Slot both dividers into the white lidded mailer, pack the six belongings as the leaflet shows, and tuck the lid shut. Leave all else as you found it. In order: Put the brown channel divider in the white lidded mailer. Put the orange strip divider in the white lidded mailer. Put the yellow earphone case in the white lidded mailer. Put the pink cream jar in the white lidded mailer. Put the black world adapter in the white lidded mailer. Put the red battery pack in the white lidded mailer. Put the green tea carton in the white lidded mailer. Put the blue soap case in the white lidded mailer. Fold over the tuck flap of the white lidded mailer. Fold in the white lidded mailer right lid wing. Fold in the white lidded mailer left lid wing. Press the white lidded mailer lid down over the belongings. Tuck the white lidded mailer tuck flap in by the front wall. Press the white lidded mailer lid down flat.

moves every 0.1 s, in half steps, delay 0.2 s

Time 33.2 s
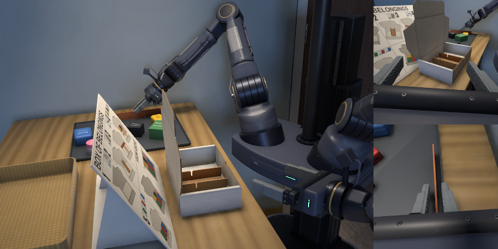C524 R437637602426564483478500597019e539548622 L536603411431507572572513568110e619557420

hold
R502498501500500500497
hold
R500500500500500500497
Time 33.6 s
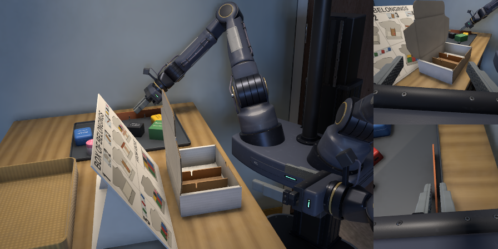C524 R437637602426565483478500597013e539548622 L536603411431507572572513568110e619557420

hold
R502498501499500502497
hold
R503498503500500500500
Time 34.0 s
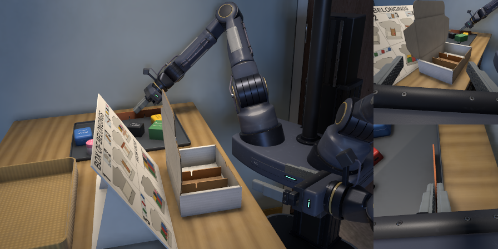C524 R437637601426565483477500597005e538548622 L536603411431507572572513568110e619557420

hold
hold
R500500500500500500507
hold
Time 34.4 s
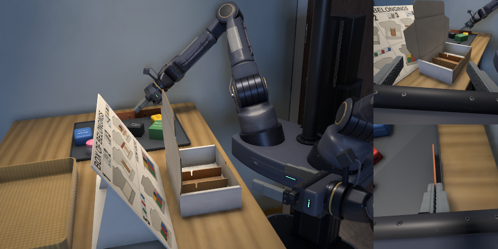C524 R437637602426565483478500597002e539548622 L536603411431507572572513568110e619557420

R502498501
hold
hold
hold
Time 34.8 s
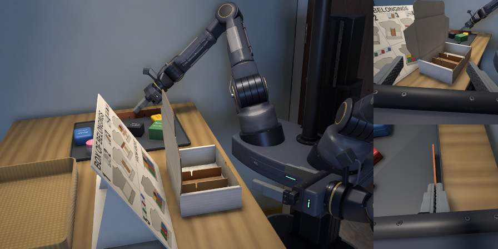C524 R437637602426565483477500597002e538548622 L536603411431507572572513568110e619557420

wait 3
R503498499
hold
hold
R502498501
R503490499
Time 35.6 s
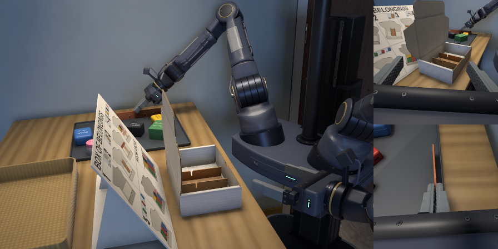C524 R437637601426565483478500597002e539548622 L536603411431507572572513568110e619557420

R507478494499498502500
R515466480499492502500
R525460465499484502500
R538454440501472503500
R550454421501462503500
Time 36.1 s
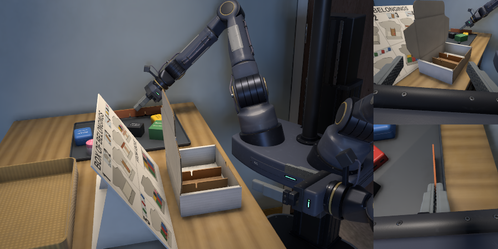C524 R438633600426564481475500597002e540544618 L536603411431507572572513568110e619557420

R561462406501456503500
R568468398501452503500e537478468
R572474395500448504500
R572476394500446504500
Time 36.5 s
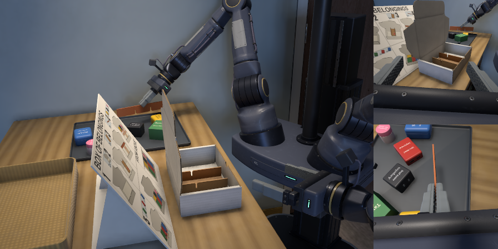C524 R446625587430564467457499590002e544533605 L536603411431507572572513568110e619557420

R571480391500446504500
R571482393501448503500
R571486391503446503500
R570488395504446502500
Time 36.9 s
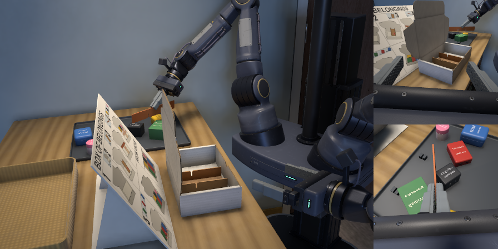C524 R461620563446562443425496566002e552532603 L536603411431507572572513568110e619557420

R568488394502446501500
R567488391502446501500
R562490392503446499500
R558490392501450498500
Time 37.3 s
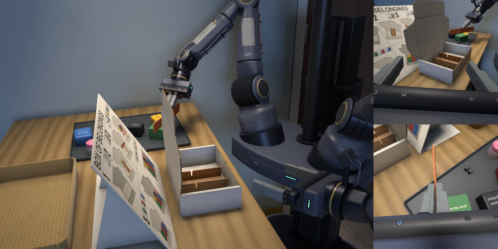C524 R476618541470564429406494534002e551532602 L536603411431507572572513568110e619557420

R552492390501454498500
R546492389501462498500
R537494390500472496500
R532494388500482496500
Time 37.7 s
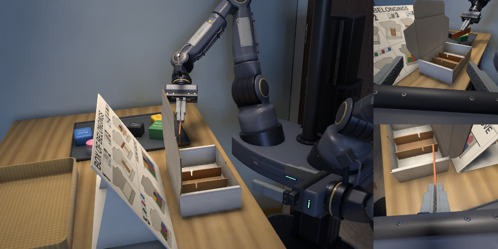C524 R487617521495565424400495502002e540529596 L536603411431507572572513568110e619556420

R524496384499490497500
R517498386497496497500
R509504389497498497500
R506508392e470500401
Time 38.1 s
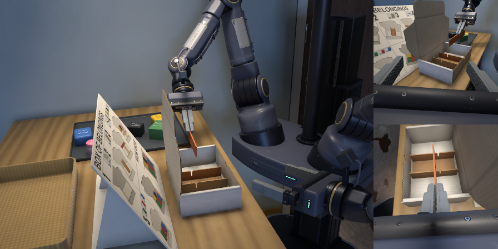C524 R495616494512566426402498483002e530527581 L536603411431507572572513568110e619556420

R503510408499500497500
R499510430
R497510455
R497508477
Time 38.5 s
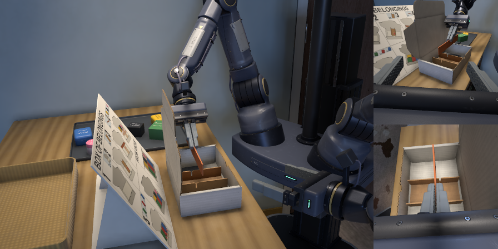C524 R497618473515565426402500481002e523526562 L536603411431507572572513568110e619556420

R499504493
hold
hold
hold
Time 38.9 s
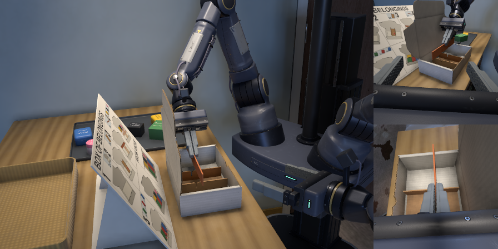C524 R497620466515565425402500481002e521527556 L536603411431507572572513568110e619556420

hold
hold
R498500504
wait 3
R501506503
R501514503
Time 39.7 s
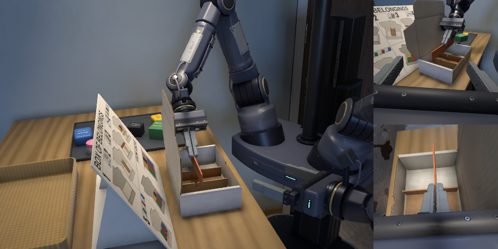C524 R496620466514565425402500481002e521527556 L536603411431507572572513568110e619556420

R501528503
R501536503
R502538501498502499500
R499534502
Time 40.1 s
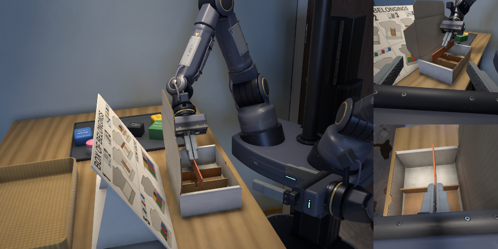C524 R496624466514565425402500481002e520528554 L536603411431507572572513568110e619556420

R499524502
R501514503
R502506501
hold
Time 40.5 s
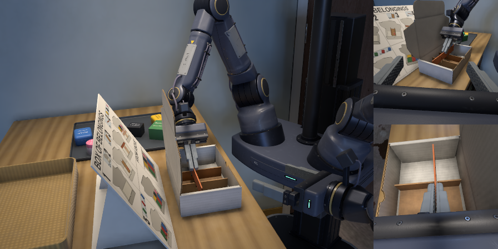C524 R496630466514564425402500482002e516530550 L536603411431507572572513568110e619556420

hold
R501498503
hold
R501502503
R501508503
R501510503
R499510502
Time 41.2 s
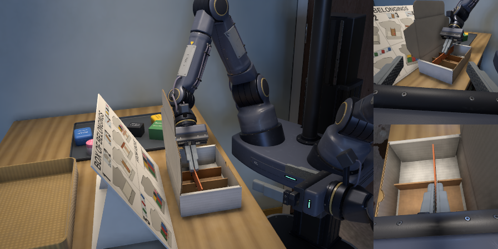C524 R496631466514564425402500482002e515531549 L536603411431507572572513568110e619556420

R499508502
R499508502
R501510503
R501510503
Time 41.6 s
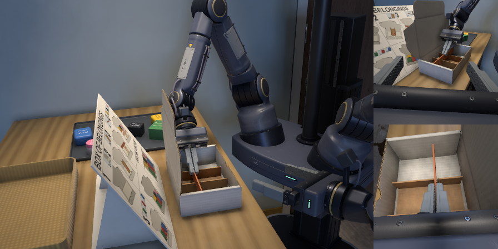C524 R496634466514564425402500482002e514532548 L536603411431507572572513568110e619556420

R502510501
R502508501
hold
R499502502
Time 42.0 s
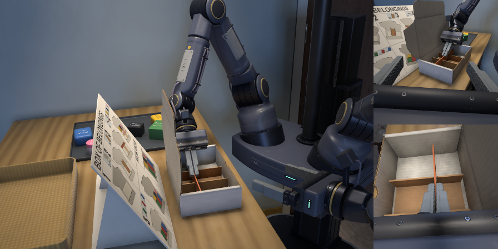C524 R496636466514565425402501482002e512533547 L536603411431507572572513568110e619556420

hold
hold
R501498503500500500512
hold
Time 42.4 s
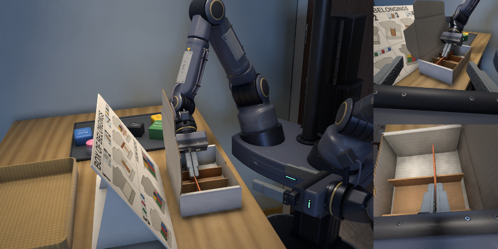C524 R496637466514565425402500482002e512533546 L536603411431507572572513568110e619556420

hold
hold
hold
hold
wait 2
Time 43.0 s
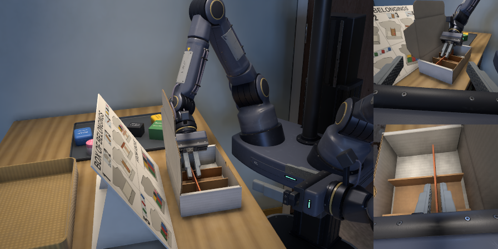C524 R496637466514565425402501482014e512533546 L536603411431507572572513568110e619556420

R501488503
R501476503
R501458509
R501448518
R503446540499500497500
R505454561498502495500
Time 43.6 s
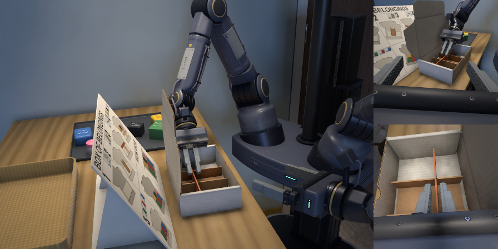C524 R496632467514565425402501482014e514531549 L536603411431507572572513568110e619556420

R503470588498504490500
R498484603498504488515
R490492613498508488500
R484496617499514487540
